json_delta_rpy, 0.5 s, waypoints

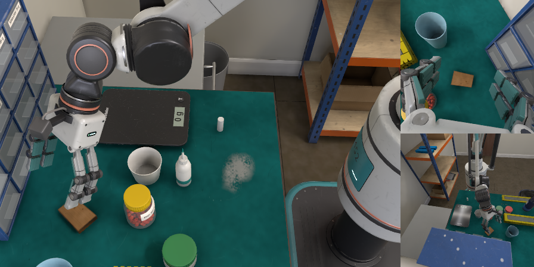R 782 224 146, 33 39 -86, 76 -65 0, 100. Camera 526 600 784, 1 -61 -79, -100 -4 1

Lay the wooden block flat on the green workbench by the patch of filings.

{"arm": {"position": {"x": 2.6, "y": 3.4, "z": -101.8}, "rotation": {"roll": 0.0, "pitch": -0.2, "yaw": -0.7}}}
